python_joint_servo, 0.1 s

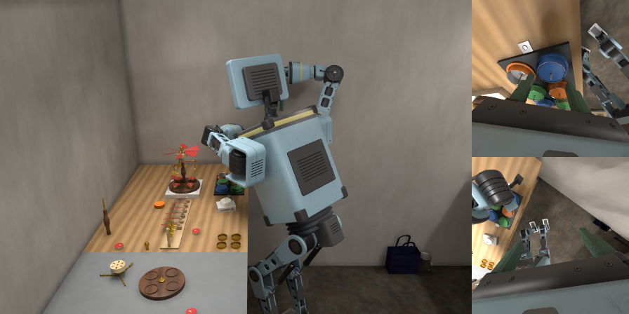R joints 24 137 36 117 144 -89 44, 342 -265 1187, 0 0 -100, 0 -100 0, 110. L joints 122 -13 -108 70 102 -95 6, 443 -66 859, -9 35 -93, -96 -27 -1, 62. Torso joints 391. Base. Camera -1080 1307 1779, 69 -62 -38, -68 -74 -3
right.servo_j([0.426, 2.396, 0.629, 2.036, 2.519, -1.552, 0.763])
right.gripper.move(0.110)
left.servo_j([2.125, -0.228, -1.883, 1.213, 1.782, -1.659, 0.103])
left.gripper.move(0.062)
torso.move(0.391)
base.move(0.000, 0.000, 0.000)

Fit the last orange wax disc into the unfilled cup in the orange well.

right.servo_j([0.425, 2.398, 0.631, 2.036, 2.520, -1.551, 0.764])
left.servo_j([2.173, -0.119, -1.848, 1.385, 1.793, -1.665, 0.151])
left.gripper.move(0.066)
